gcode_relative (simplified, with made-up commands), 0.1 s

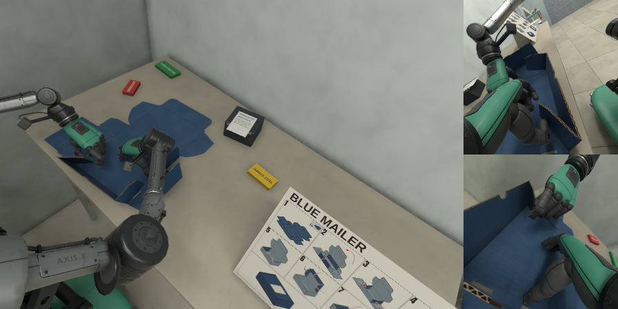R 486 -32 15, 1 3 -100, 1 100 3, 96, tips 16 -12 123, 21 106 124, 4 107 125, -13 107 122, -28 105 102. L 404 71 39, -12 -15 -98, -12 98 -13, 27, tips 16 -18 106, 16 -76 107, 6 -44 74, -10 -40 66, -22 -39 60. Base. Camera 136 -512 775, 59 25 -76, 52 -84 13

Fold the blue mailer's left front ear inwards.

T1 G91 G1 X0.0 Y0.0 Z0.0 A0.0 B0.0 C0.0 S88.1
T2 G91 G1 X-9.3 Y-4.5 Z-2.9 A-0.2 B0.6 C-0.6 S27.0
